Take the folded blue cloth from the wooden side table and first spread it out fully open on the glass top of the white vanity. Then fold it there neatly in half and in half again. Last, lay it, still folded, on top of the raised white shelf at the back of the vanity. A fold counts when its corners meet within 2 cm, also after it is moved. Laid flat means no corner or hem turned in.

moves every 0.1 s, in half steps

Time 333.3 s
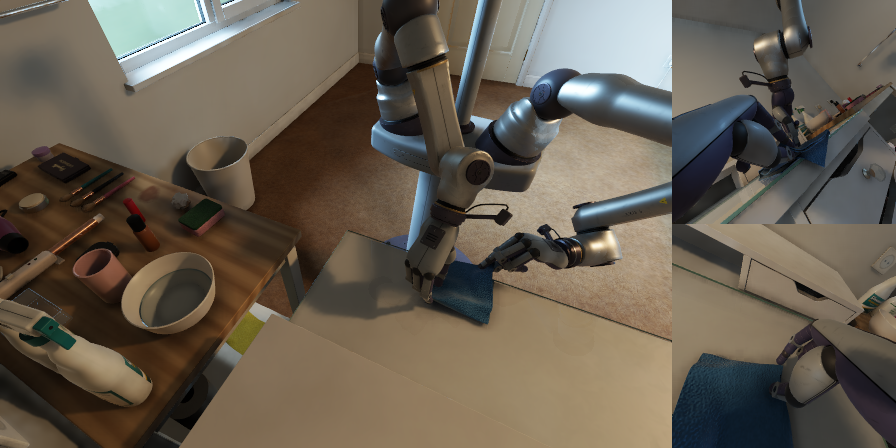C547 R541653342510599493430502428013t517526637i525576638m506534592r489531587 L573653355416550481549586512000t516457638i523445638m506463596r489472570

R496476508t500498500i500502500 Lm500502495
R493460516498498502500t500501500
R497458526498494506500i500499500
R504468532497490512500
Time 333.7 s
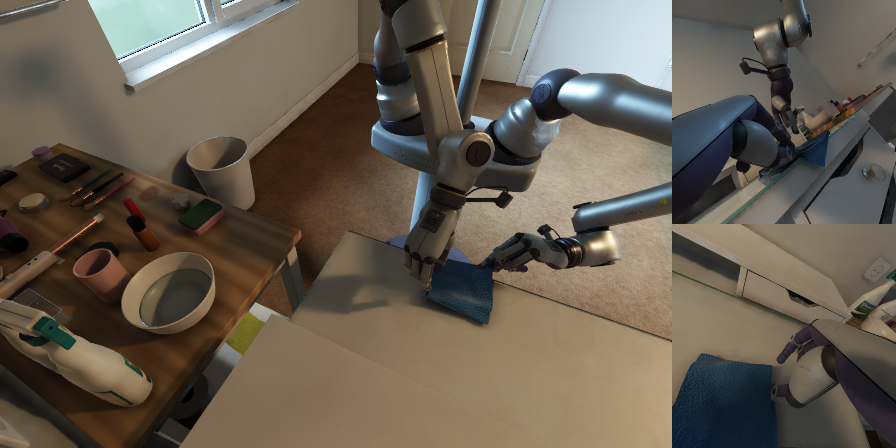C547 R540645346507599492433499426014t517526637i525576638m506537598r489531588 L573653355416550481549586512000t516457638i523445638m506462595r489472570

R510480537497484518500 L500492498502500498500
R512488537495480522500 L498484494506498496500
R514494539493478524500 L498482492510498495500
R516494541493478526500 L498480492510500495500
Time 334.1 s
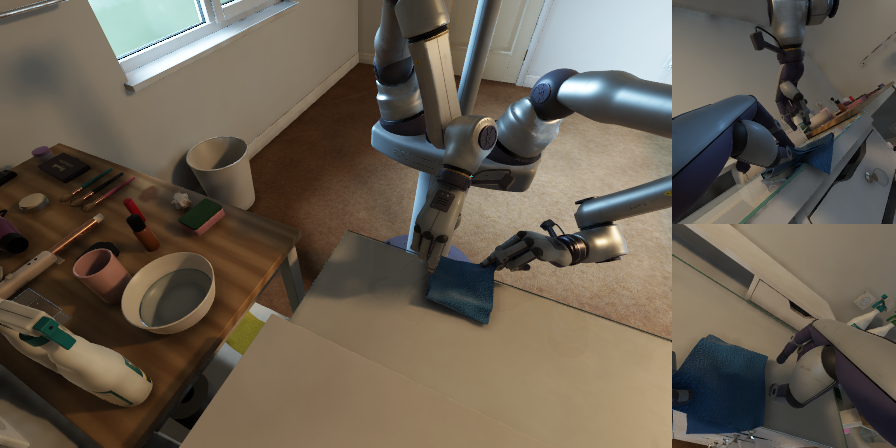C547 R543642355492599487446485417014t517526637i525576638m506537598r489531588 L573650354417554483551584517000t516457638i523445638m506462595r489472570

R518498539495478526500 L498480492510500497500
R520500537495478524500 L499480490510500497500
R526506537491480524500 L497480488510500495500m500502495
R528510535487482523500 L495482488510500495500
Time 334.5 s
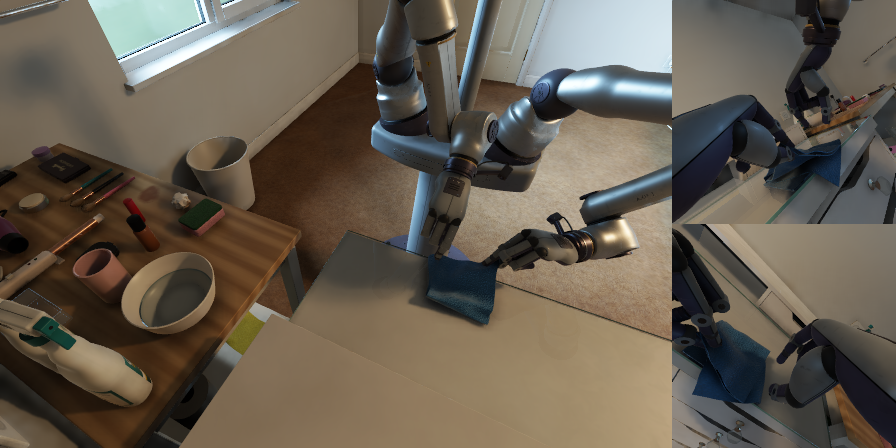C547 R547643363476595478464470411014t517526637i525576638m505537598r489531588 L573646351419558488554581523000t516457638i523445638m506462595r489472570

R534518534485484523500 L497482488510500495500
R538524532481484523500 L497482488508500494500
R543528530479484523500 L497484488508498494500
R541528526481486521500 L497486490508498496500
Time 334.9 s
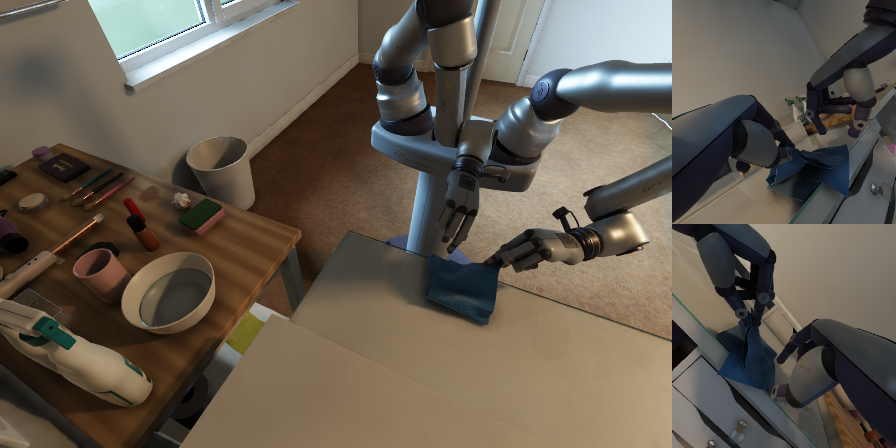C547 R555647369464585461482453414014t517526637i525576638m506537598r489531588 L572643349422561491557577529000t516457638i523445638m505462595r489472570

R533524522485490517500 L498492494
R523518515489492513500
R514510509494496508500
hold
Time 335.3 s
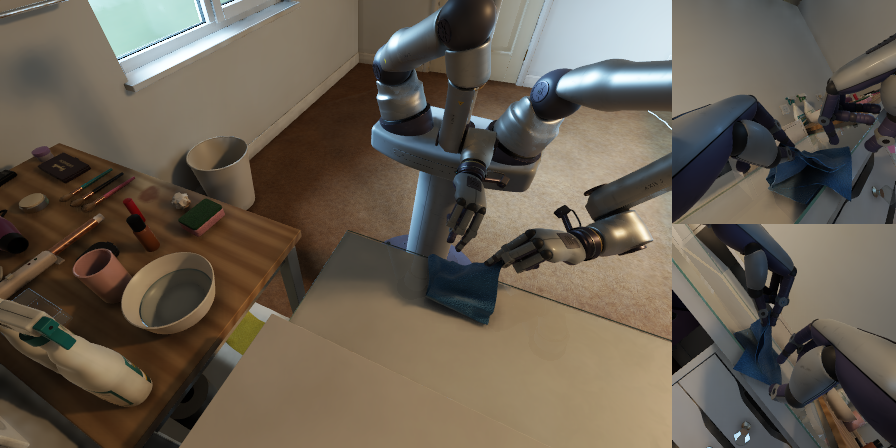C547 R559650371460579453490446417014t517526637i525576638m506537598r489531588 L572642348422562492557576529000t516457638i523445638m505462595r489472570

R500500500500500500500 Lm500502495
hold
R500502498
R500506492494496496500
R499512486489492489500
R497518482487490485500
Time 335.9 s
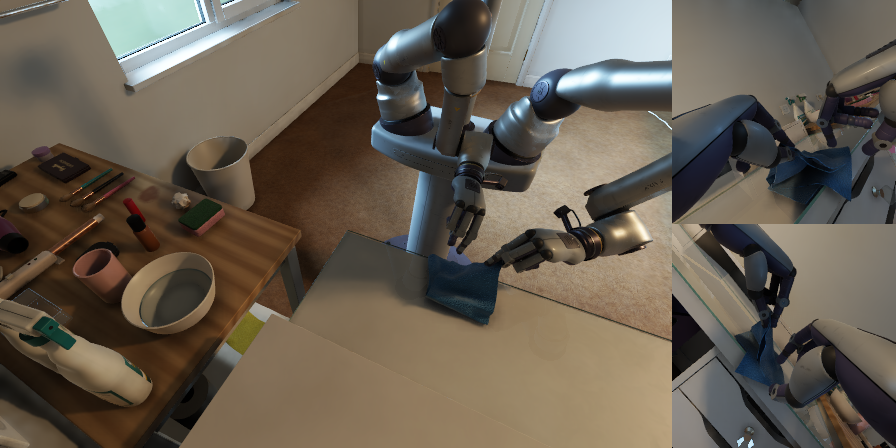C547 R559651370464578449490443419014t517526637i525576638m505537598r489531588 L572642349422562492557577529000t516457638i523445638m505463595r489472570

R497520478485488483500
R497514478489490485500
R497510480492494492500
R497506480 Lm500502495
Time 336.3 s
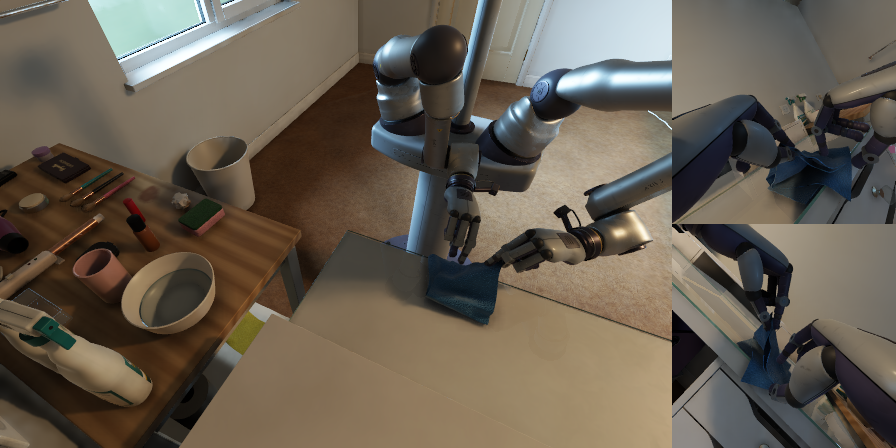C547 R559654365475577441489437423014t517526637i525576638m506537598r489531588 L572642349422562492557576529000t516457638i523445638m505463595r489472570

R497504480
R499498482
R499492486
R499488488 Lm500502495
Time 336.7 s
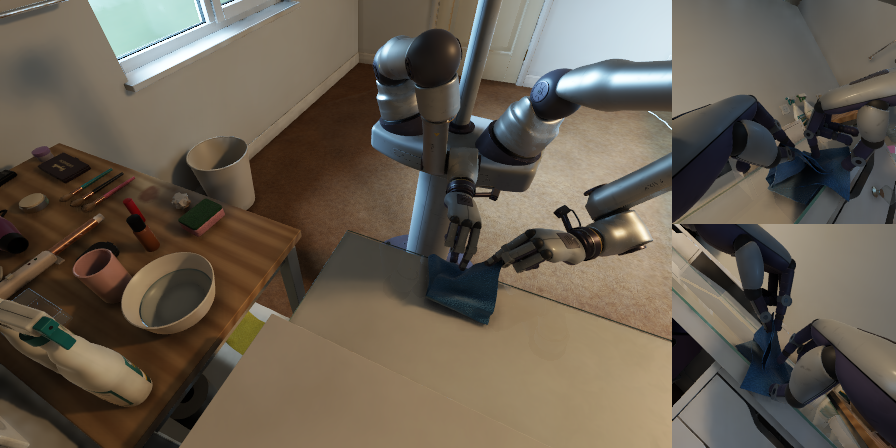C547 R559654361476577440490437423014t517526637i525576638m506537598r489531588 L572642349422562492557577529000t516457638i523445638m505463594r489472570

R498488492
R498492496
hold
Lm500502495
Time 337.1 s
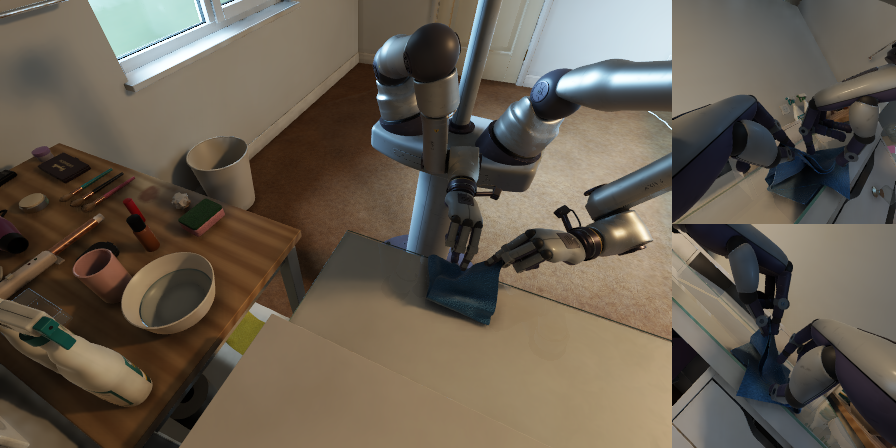C547 R558652360476577440490437423014t517526637i525576638m505537598r489531588 L572642349422562492557577529000t516457638i523445638m506463594r489472570

hold
R500500500502500498500
R498502498510506495500
R494504496518512491500 Lm500502495
R494502494521514489500
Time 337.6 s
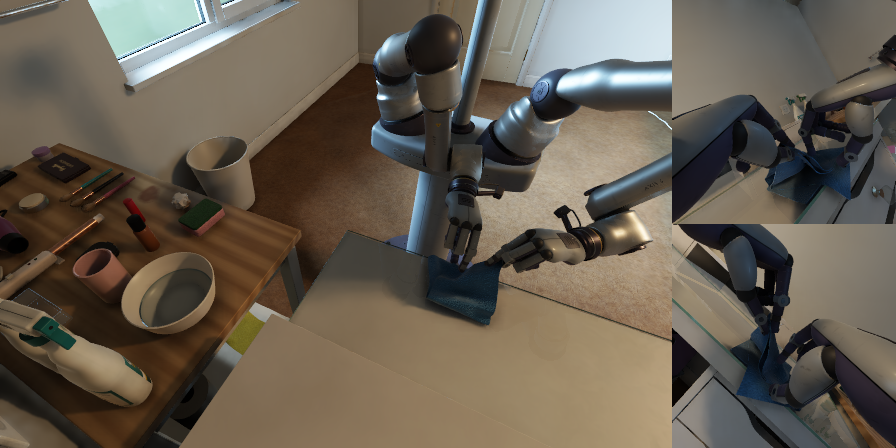C547 R558653359476582447484443419014t517526637i525576638m506537598r489531588 L572642349422562492557577529000t516457638i523445638m505463593r489472570

R496502494521514487500
R496502494523514487500
R494502496523516487500 Lm500502495
R494502496523516487500
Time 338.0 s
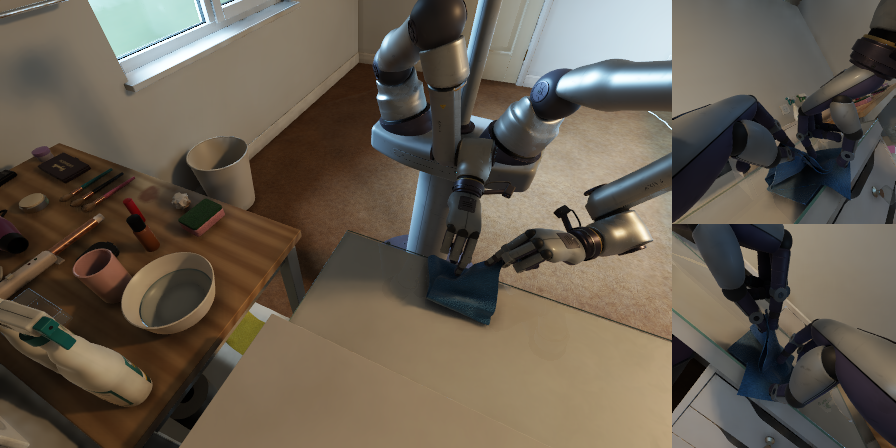C547 R557654359479591464470459414014t517526637i525576638m506537598r489531588 L572642349422562492557577529000t516457638i523445638m506463593r489472570

R496502496523514489500
R496500494523514489500
R494500496521514489500 Lm500502495
R494502496521514487500
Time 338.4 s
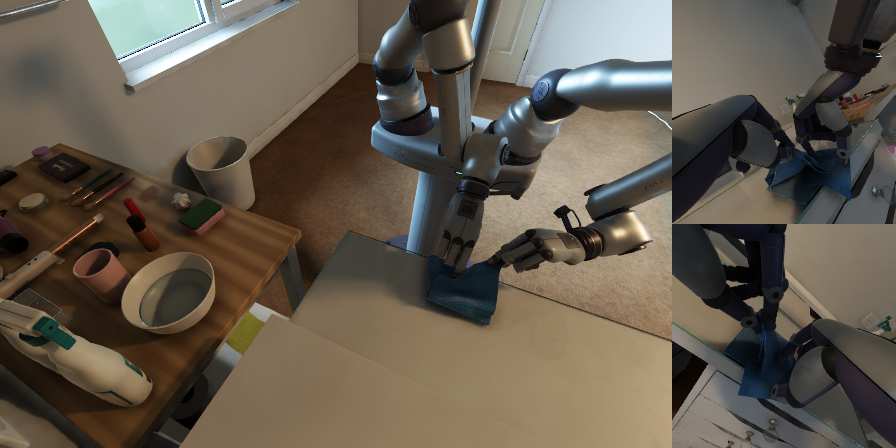C547 R556655359485597482457477413014t517526637i525576638m505537598r489531588 L572642349422562492557576529000t516457638i523445638m506464592r489472570

R496500496521514489500
R498500498512508493500
Lm500502495
hold
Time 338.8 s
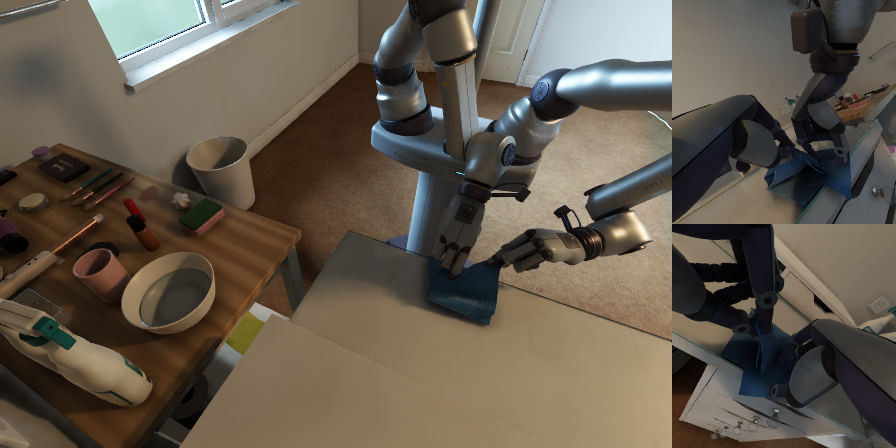C547 R556655358490599492451488414014t517526637i525576638m506537598r489531588 L572642349422562492557576529000t516457638i523445638m505464592r489472570

hold
R500502502502500500500t500505500i500495500
R502502502 Lm500502495
R502500502502500498500t500505500i500495500
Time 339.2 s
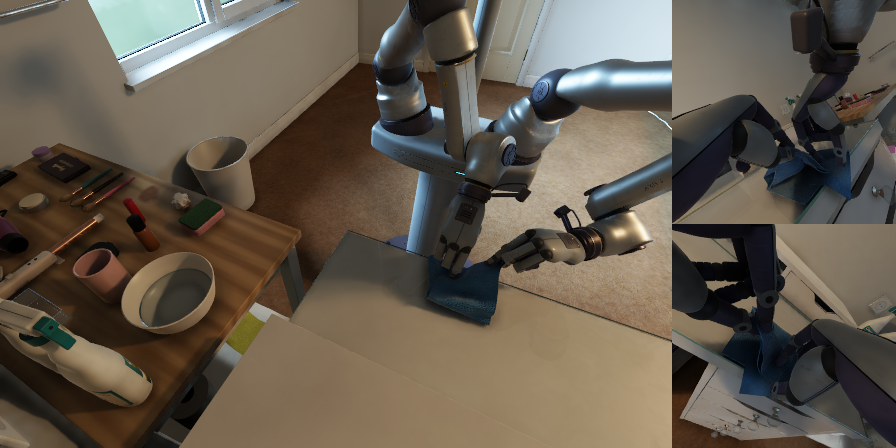C547 R556655359490599493451489414007t517530637i524572638m506537598r489531588 L572642349422562492557577529000t516457638i523445638m506464591r489472570

R502500504t500505500i500495500
R500500504502500500500t500504500i500495500
R502500504502500500500t500505500i500495500 Lm500501495
R502500504502500498500t500505500i500495500
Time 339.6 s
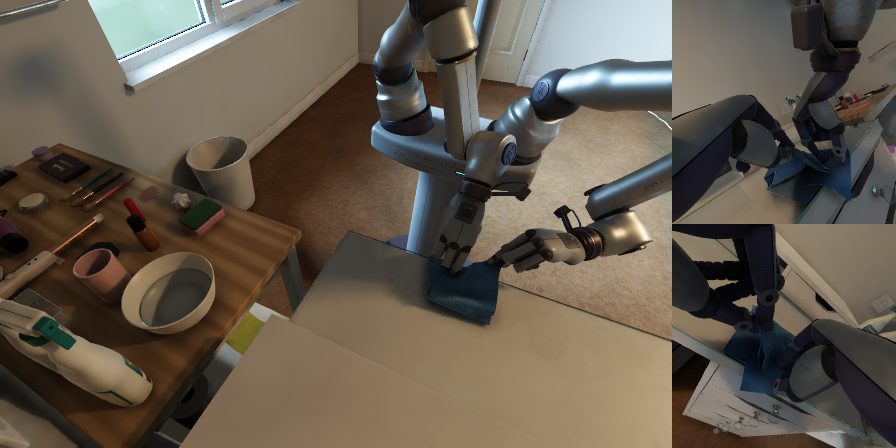C547 R556655360491599494451490414000t517535637i524566638m505537598r489531588 L572642349422562492557577529000t516457638i523445638m506464590r489472570

R502500504502500498500t500505500i500495500
R502500504502500498500t499505500i499495500 Lm500501495
R504498504504500498500t499506500i499494500
R502498504t499506500i499494500 Lm500501495
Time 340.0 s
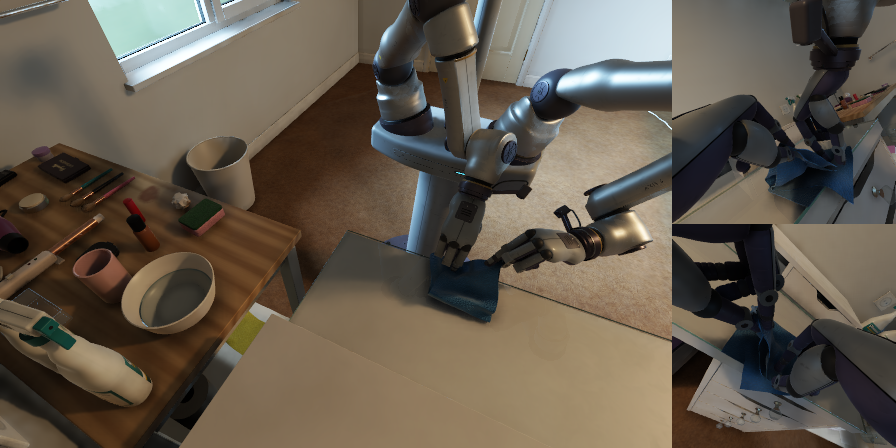C547 R557655361492600497450493413000t517539638i523560639m505537599r489531588 L572642349422562492557576529000t516456638i523445638m506464589r489472570

R502498504t499508499i499493499 Lm500501495
R502500504502500498500t499509499i499493498 Lm500501495
R502498502t499509499 Lm500501495
Rt499509499i500496499 Lm500501495
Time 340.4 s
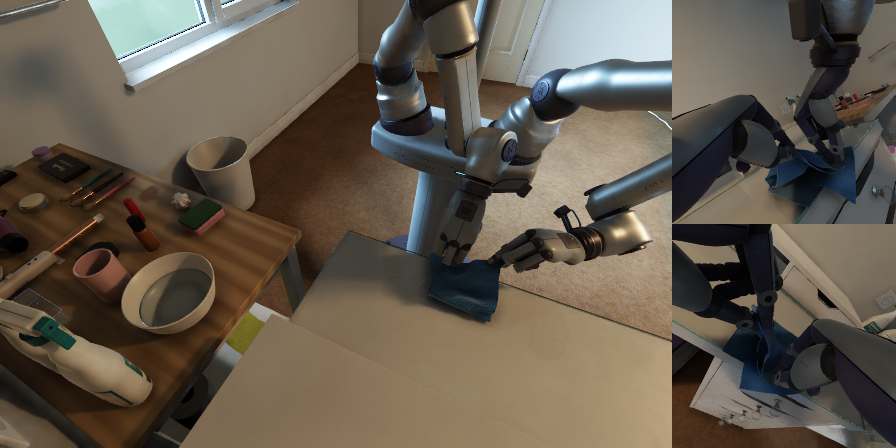C547 R557655361493600498450494413000t518543639i523555638m506538599r489531588 L572642349422562492557576529000t516456638i523445638m506465586r489472570

Rt499511496i499494498m500498499
Rt501522491i499481492m500498495r500499496 Lm500501496
Rt502533485i497470484r500498495
Rt503535484i497470483m500498495r500499495 Lm500501496
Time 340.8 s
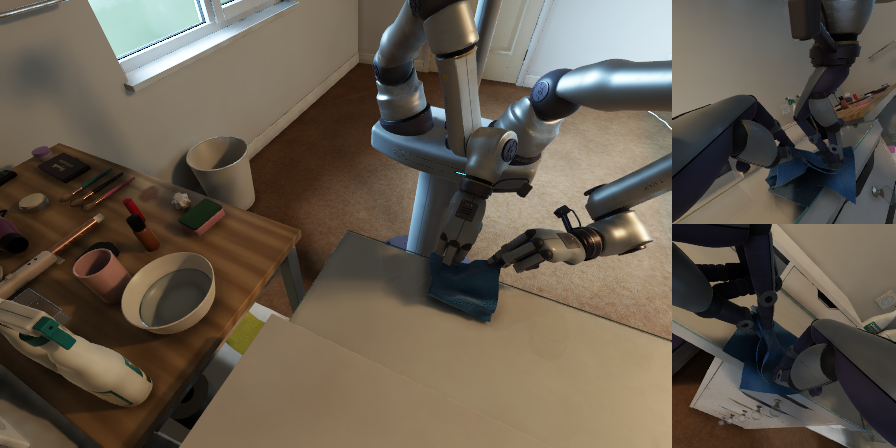C547 R557655361493600498450494413000t516545638i522553637m505537598r489529584 L572642349422562492557576529000t516456638i523445638m505465585r489472570

Rm500498495r500499495
Rt501502499i500503501m500498495r500499495
Rr500500498 Lm500501496
Rt500501499i500503501m500498497r500501503
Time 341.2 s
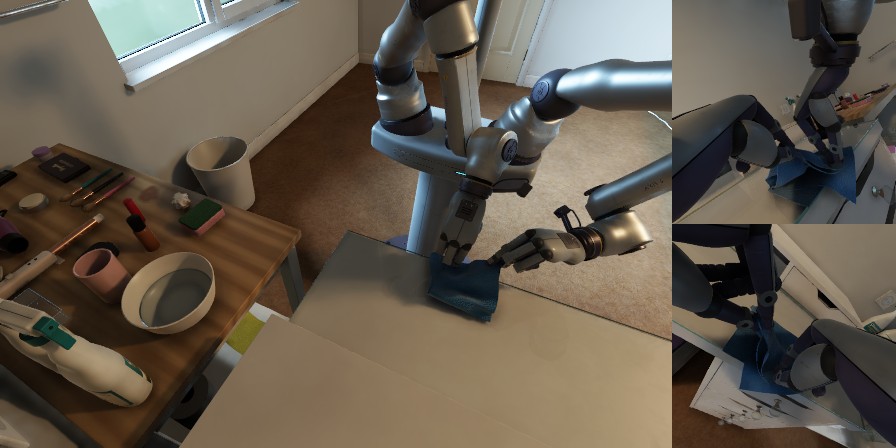C547 R557655361493600498450494413000t517544638i523556639m505537597r489529579 L572642349422562492557576529000t516456638i523445638m505466583r489472570

Rt499504498i500498499m500498498r500501506
Ri500498499m500498499 Lm500502497
Rt499505498i499496498m500499498r500500502
R500498500m500499497r500500498 Lm500501497
